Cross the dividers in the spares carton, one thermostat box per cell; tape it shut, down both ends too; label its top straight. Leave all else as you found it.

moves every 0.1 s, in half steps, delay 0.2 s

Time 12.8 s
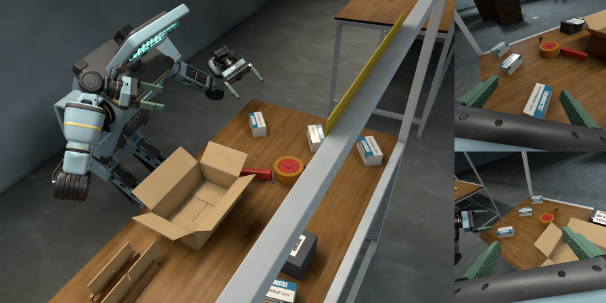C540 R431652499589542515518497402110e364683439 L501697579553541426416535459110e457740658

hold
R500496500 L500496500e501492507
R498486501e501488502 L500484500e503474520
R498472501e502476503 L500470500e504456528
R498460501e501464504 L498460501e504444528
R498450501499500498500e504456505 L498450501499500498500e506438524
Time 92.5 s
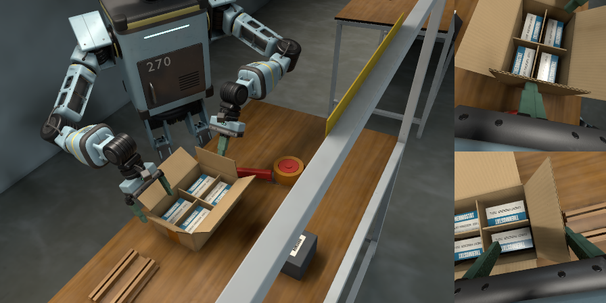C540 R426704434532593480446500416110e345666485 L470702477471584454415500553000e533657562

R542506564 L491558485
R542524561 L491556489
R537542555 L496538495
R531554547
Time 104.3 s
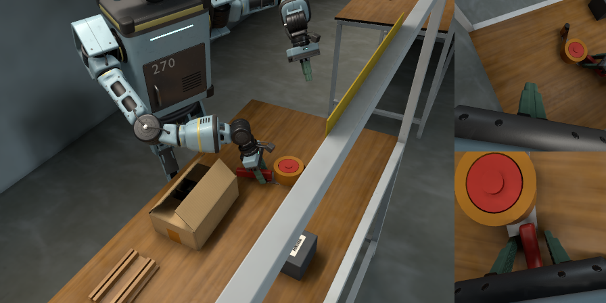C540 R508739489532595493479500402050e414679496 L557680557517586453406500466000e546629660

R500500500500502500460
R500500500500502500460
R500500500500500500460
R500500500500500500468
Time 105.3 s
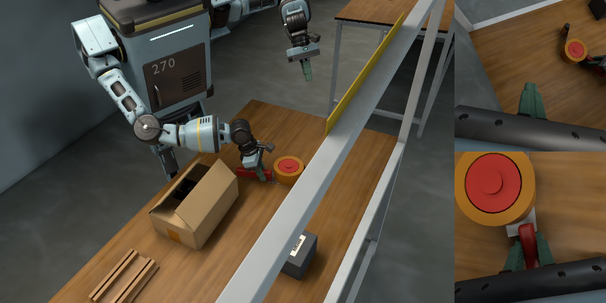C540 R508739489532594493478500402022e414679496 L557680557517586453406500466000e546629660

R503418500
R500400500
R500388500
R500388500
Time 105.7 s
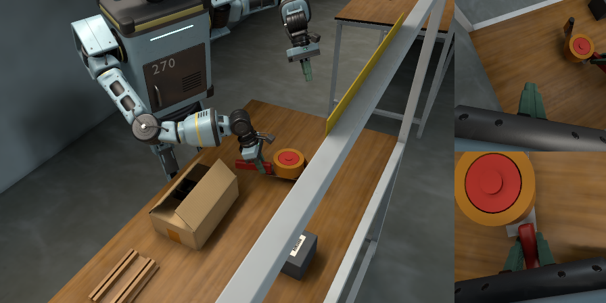C540 R507727489531595493478500402022e413677494 L557680557517586453406500466000e546629660

R500392500
R501398502
R501418502
R501442502
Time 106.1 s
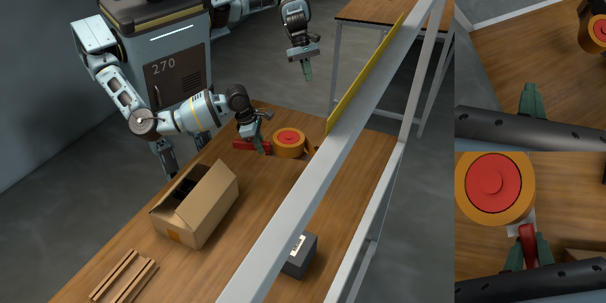C540 R507700489531595493478500402022e416666487 L557680557517586453406500466000e546629660

R500470500
hold
hold
R500480503500484487500 L500500500500500500540
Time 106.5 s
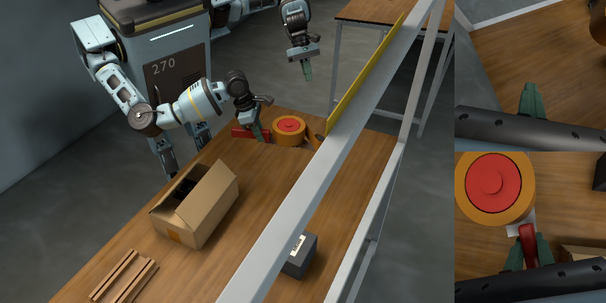C540 R507693489531595493478500402022e417662486 L557680557517586453406500466000e546629660

R498460507499468476500e467512483 L500500500500500500540
R493444508498456468500 L500498500500500500540
R493436511500448464500 L498500501500500500540
R493430511501446462500 L500500500500500500540
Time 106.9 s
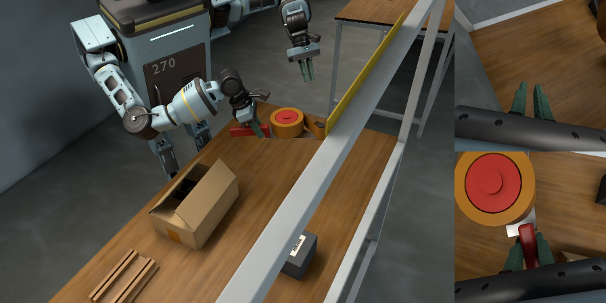C540 R507686490545589501500501400022e411664483 L557680557517586453406500466028e546629660

R491428512501446462500 L500500500500500500528
R489426511502446460500
R485422509503448458500
R479414506506452452500e475516497
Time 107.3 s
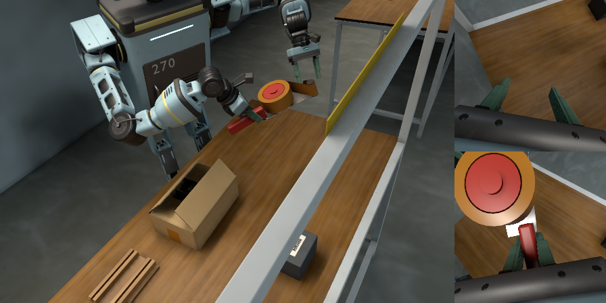C540 R505670493563574525541496409022e402664478 L557680557517586453406500466070e546629660

R474404500509458450500e481518502
R467394490517468447500
R458384479524478443500
R450382468531490443500
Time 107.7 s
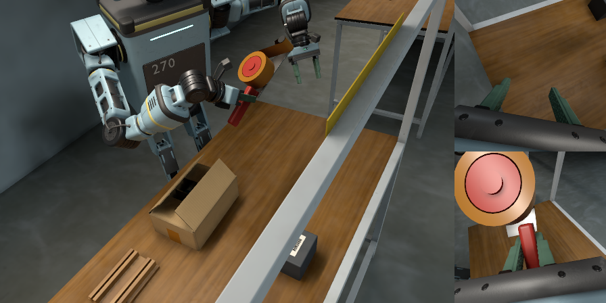C540 R499649493573544552564480426022e396668478 L557680557517586452406500466070e546629660

R444380457538498445500
R443388446546502452500
R443400433553504457500e502536526
R445418419560508466500e501536527
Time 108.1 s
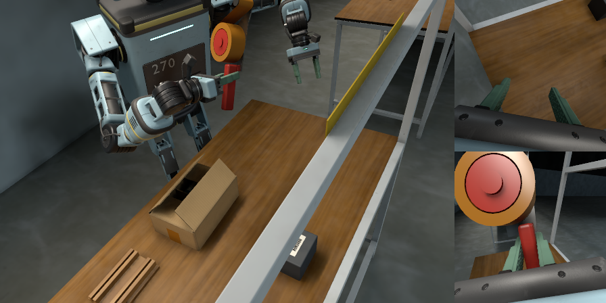C540 R488624484580497560558475422022e392675480 L557680557517586452406500466070e546629660

R445438409563510477500e496532524
R447456402566512487500e488528517
R452472398568510493500
R455482396568510496500
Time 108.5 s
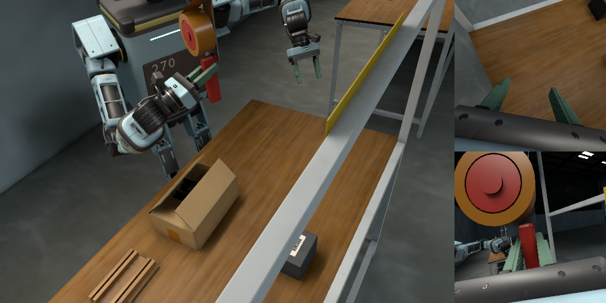C540 R475609464580457542548503412022e391682485 L557680557517586453406500466070e546629660

R456486395567510499500
R457496399568508500500
R455504406567506499500 L496502498
R455514416566504497500 L475504481498506501500
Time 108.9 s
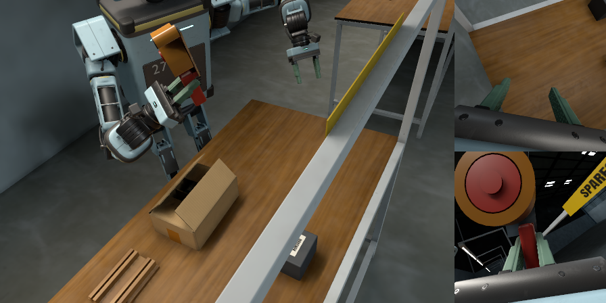C540 R465606441581442508542547422022e384685486 L557680557517586452406500466070e546629660

R458522423567502499500 L451506460496512501500
R460532432566500497500 L427510438494518499500
R459540441565500495500 L411512425493524501500
R461546449565498495500 L403514421491526502500e526532416
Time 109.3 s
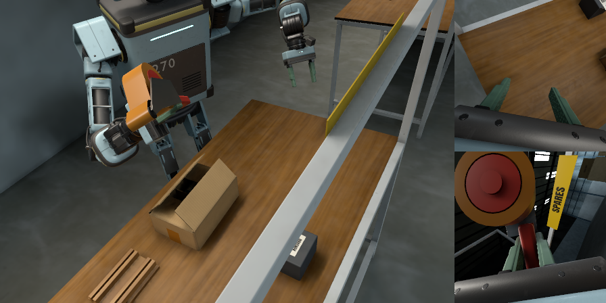C540 R456611423580445476541579455022e369685484 L547681549513585449403499474070e549633653

R461550457564496494500 L404512422491524502500
R461556462562494492500 L403512421490526500500
R461564467562494492500 L402516422491526502500
R462566471562496492500 L404512422491524502500e503538399
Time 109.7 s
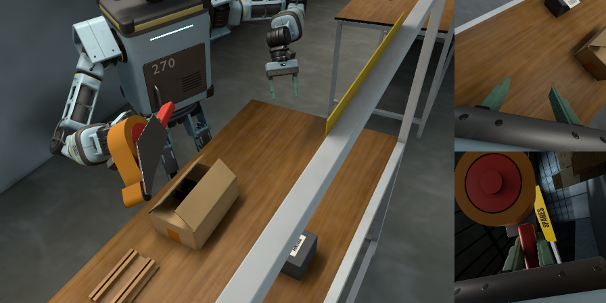C540 R447623413578460452546589501022e344671480 L526684531501581442400497494070e555641634

R459566473562496492500 L407510423490524500500e496534400
R460570475562496492500 L404512422490526500500e489534397
R462570477562494492500 L402514422491526502500e479536398
R463568475562494492500 L403512424491524502500e471532401
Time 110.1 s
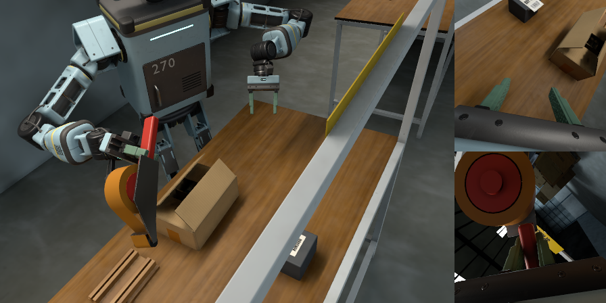C540 R438639406578483439551574545022e329657479 L505687513489577438401497513070e554649611

R463564478559496492500 L408510427491524502500e466528407
R469558483549496495500 L422510439493520501500e470522425
R476542488539496495500 L438508452493516501500e473516442
R479534489535498496500 L448504459493514501500
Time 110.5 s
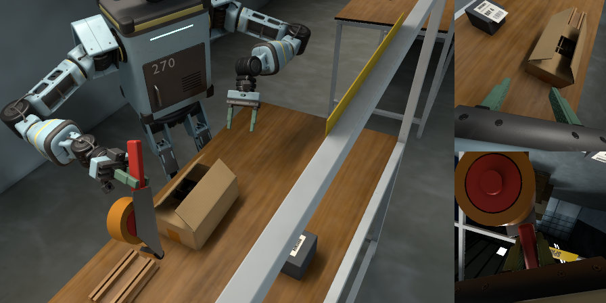C540 R430654401580507440552542575022e323645479 L485690497478574436405497531070e547656590

R480536490533498497500 L451508462496514501500
R481530489529498495500 L453506463496512501500
R481530489529498495500 L453506463496512501500
R483530491529498498500 L455506464496512501500
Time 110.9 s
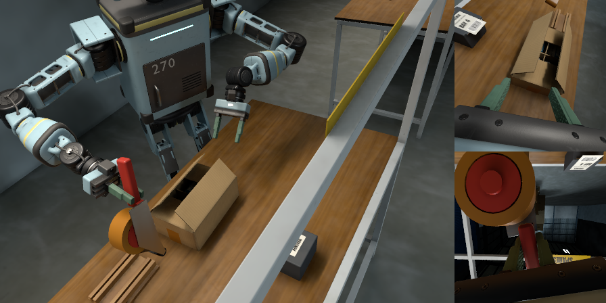C540 R425662399581520445552518584022e323635478 L474691487471571436409499540070e542658580

R481528492529498498500 L456504466496512501500
R481530492529498498500 L457504467496510501500e473500465
R484526492525500496500 L464504473496510501500
R492510496512500499500 L482502486
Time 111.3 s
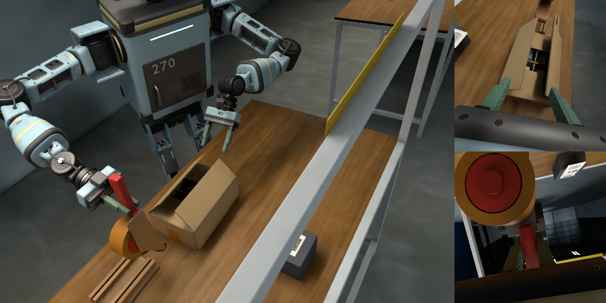C540 R421670397583530453550496586022e326627476 L464693479465569437413499548070e535659571

hold
R501494502
hold
hold
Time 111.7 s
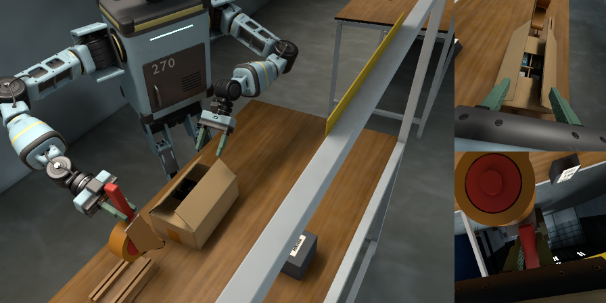C540 R420671396583532455550491586022e327625475 L462693478463568437414500551070e534659569

R507512512 L489520486
R514526525 L480540475500498500500
R516534531 L481556479
R515532529500498500500 L490560487
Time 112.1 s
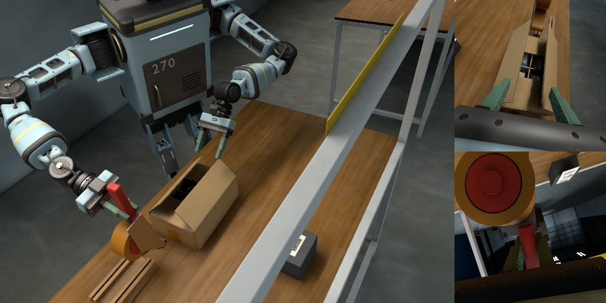C540 R421675399583532455550492586022e326628475 L460697475463568437413500550070e531662567

R516530528 L496562495
R514526525 L498560501
R508516514 L500552503e492520503
L501542502
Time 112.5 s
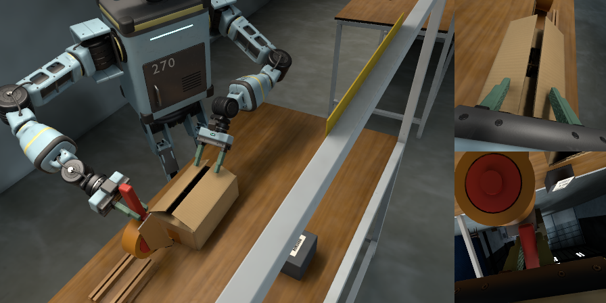C540 R425681404583533455550492586022e326633476 L458708473463568436413500550070e527667567

L503526500
L504516502
L502512503
hold
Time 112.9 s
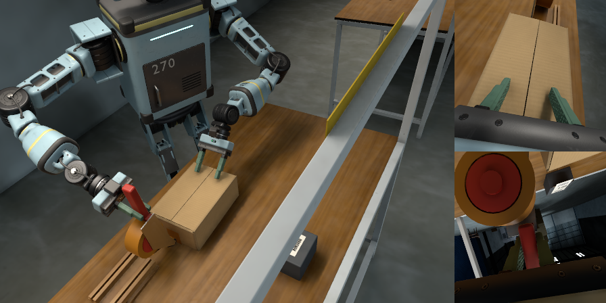C540 R425682405583533455550492586022e325635476 L458714473463567436413500550070e526670568

R501498502
R505496509 L504508502
R509496515
R511496517 L503506500
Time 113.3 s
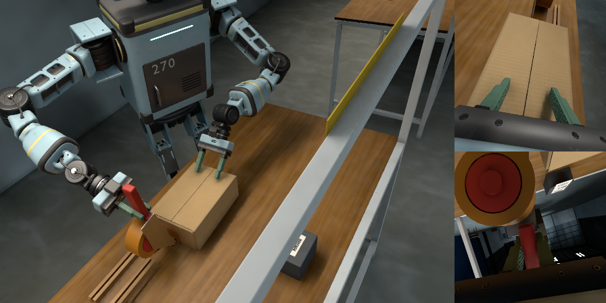C540 R425682406583533455550491586022e325635476 L458714473463567436413500550070e526670568

R510498520
R509498518
R512498519
L502508503
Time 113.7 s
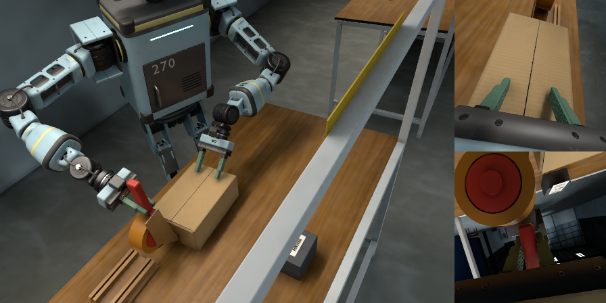C540 R427682410583533454550493586022e324637477 L458714472463568436413500550070e526670568

R506500511506498495500
hold
hold
R507488509
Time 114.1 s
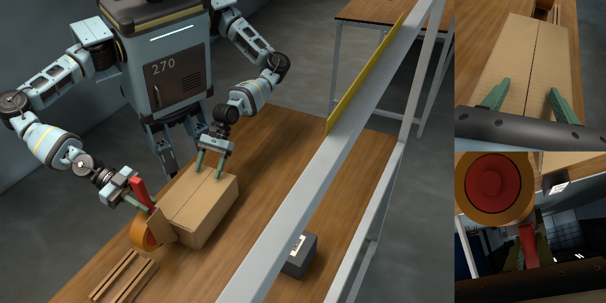C540 R428682411583533454550495586022e323638478 L458714473463567436413500550070e526670568

R509476511
R511468514505498496500
R512468519500498497500
R514464522499498498500
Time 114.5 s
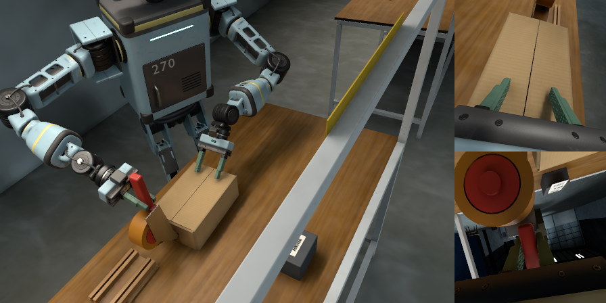C540 R428678412582533454550496586022e323635478 L458714473463567436413500550070e526670568

R516464528496498501500
R525466539489498506500
R533470553480498510500
R547478577466498519500e508504494
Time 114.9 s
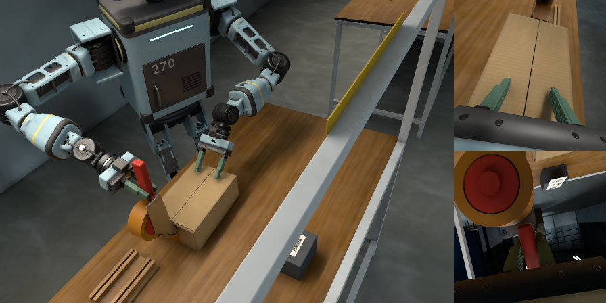C540 R431671417580533450550506586022e321633479 L458714473463567436413500550070e526670568

R560488600455498527500e527506482
R567506610449498529500e548518470
R565524607451498528500e566530464
R553530588463496521500e565532467
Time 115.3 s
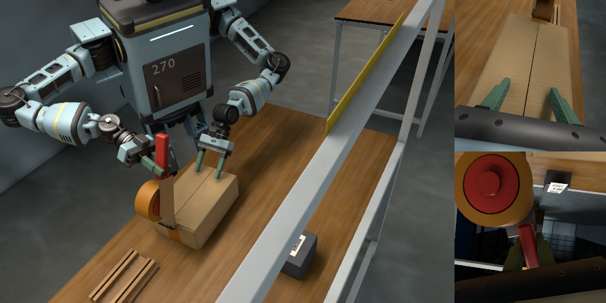C540 R440668433575530441546540579022e324634477 L458714473463568436413500550070e526670568

R536526563477496513500e551526478
R519518534489498506500
R506508511
hold
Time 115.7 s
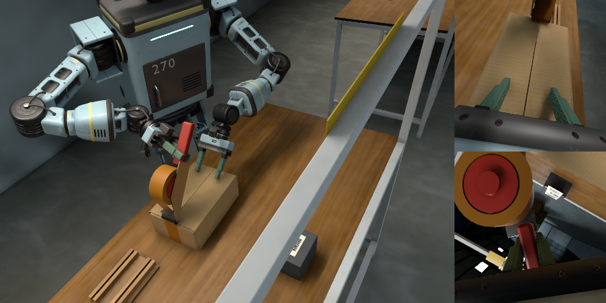C540 R450673449571523434537568563022e338641470 L458714473463568436413500550070e526670568

hold
R507508509501500502500 L516488495502502499500
R514512522497500502500 L533474487500506500500
R518514529495500504500 L552476475498514501500
R518514529495500504500 L562494472498522501500
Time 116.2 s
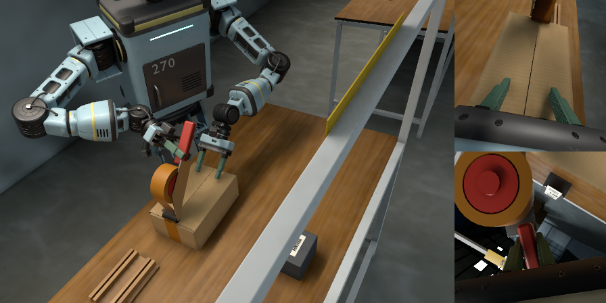C540 R451674451571523433536570562022e341642469 L460712472463568437414500551070e528667568

R519516531495500504500 L567500469497524502500
R521516537494500505500 L567502469495522504500
R525518542494498505500e547518492 L561504471495522504500
R528520546494498505500e555522493 L542516480497516502500
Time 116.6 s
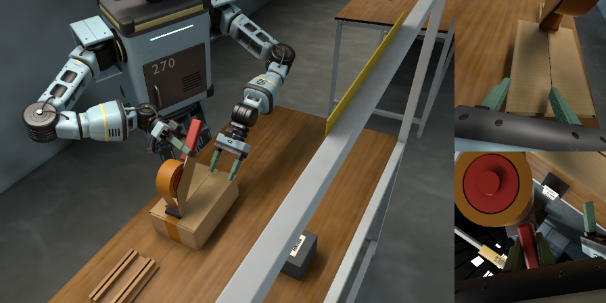C540 R455677458570521431533576556022e349647468 L474711466453566442423500563070e531661567

R531522550492500506500e562530495 L523526487498508501500
R532518554495500504500e564532498 L506520495
R534512557500498500500e565530503
R535510559503498500500e565528505 L500508503
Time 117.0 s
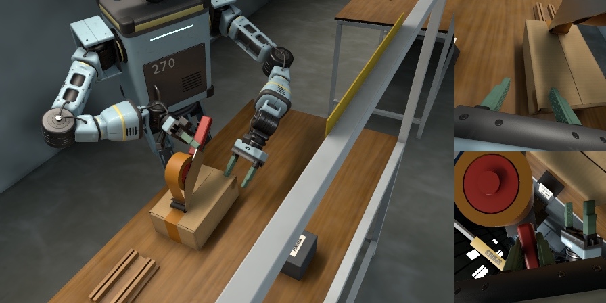C540 R461680468568518429529583548022e362653467 L482714462446564446429500570070e528665566

R535508559503500500500e569528510
R535506559e567528514
R537506560e566530517
R535506559504498499500e566530520
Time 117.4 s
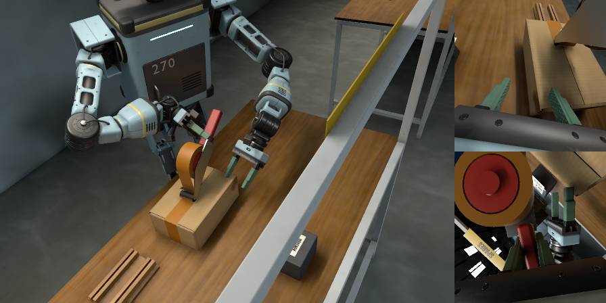C540 R468682481568517429527585546022e378659469 L482714462446564446429500570070e528665566

R535506559e564528524
R537506557e563526529
R537504557506500498500e561524533
R534506557504500499500e560524535
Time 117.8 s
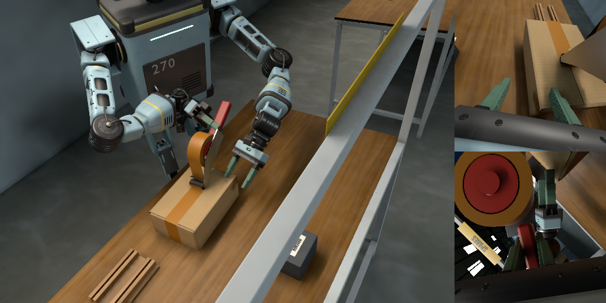C540 R476682494568516429526585545022e393664474 L482714462446564446429499570070e528665566

R533506555504498499500e555522536
R530508548504498499500
R525506539503500498500e530528532
R522506531502500499500e516536533
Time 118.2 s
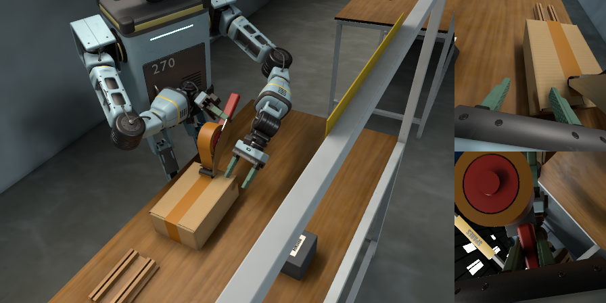C540 R483683507568516428526586543022e406668482 L482714462445564446429499570070e528665566

R518504527e507538532
R516502523504498499500e504534528
R513502520e503528523
R506508508502500499500e495522516
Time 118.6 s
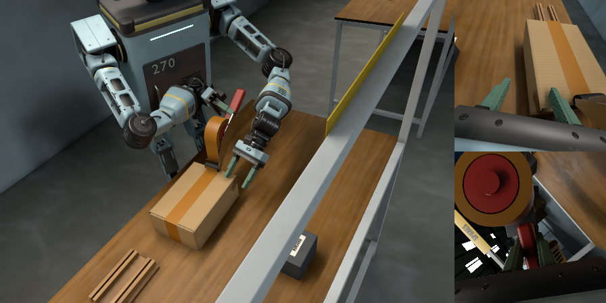C540 R487684514568515428525587542022e409676489 L482714462446564446429499570070e528665566

R500510497e489516509
R495508491e482514503
R493502488e480512500
R493500485e480508498
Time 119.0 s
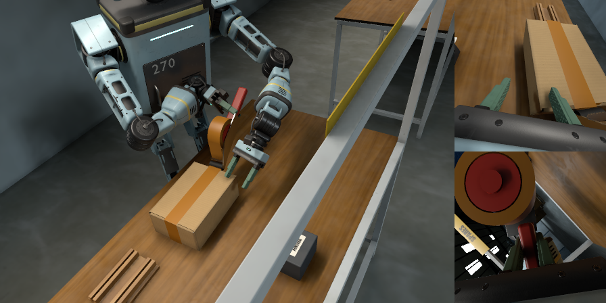C540 R488686516568517429525586544022e406681492 L482714462446564446429499570070e528665566

R492500483e483508498
R493498488
hold
hold
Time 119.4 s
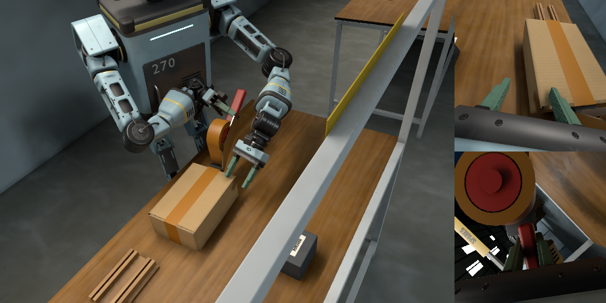C540 R487687514569517429526585546022e402683491 L482714462446564446429499570070e528665566

hold
R498508494
R498518494
R497524492
